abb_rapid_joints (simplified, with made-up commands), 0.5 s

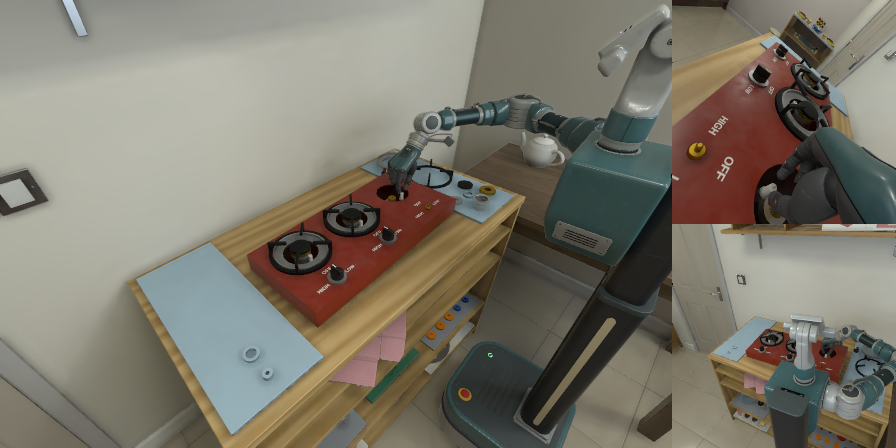R joints 87 35 -90 92 110 -54 -36, 541 26 955, 1 6 -100, 9 99 6, 6, tips 15 31 124, 15 62 126, 7 44 74, -10 40 66, -21 39 60. Torso joints 666. Base. Camera 15 862 1558, 57 -55 -61, -72 -69 -4
MoveAbsJ [87.2,35.2,-89.7,91.7,110.0,-53.8,-36.1], v10, fine, tool0;
g_MoveTo 6.5;
Set_thumb [15.1,31.3,124.4];
Set_index [15.4,61.9,126.0];
Set_middle [6.6,43.7,73.6];
Set_ring [-10.1,40.0,66.3];
Set_little [-21.1,39.2,59.7];
Set_torso [665.9];
Set_base [0.0,0.0,0.0];

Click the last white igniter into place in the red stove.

g_MoveTo 0.5;
Set_thumb [15.3,40.3,124.4];
Set_index [17.1,51.1,126.0];
Set_middle [6.6,43.7,73.7];
Set_ring [-10.2,40.3,65.8];
Set_little [-21.1,39.2,59.1];
Set_base [0.0,-0.1,0.0];
